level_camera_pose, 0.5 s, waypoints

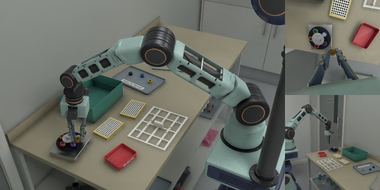R -279 908 986, -8 100 1, 99 8 -9, 24. Base. Camera 1035, -1 59 81, 100 3 0
R430727496492600501599508491024 B500500500

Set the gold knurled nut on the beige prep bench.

R439736487490599507556511418018
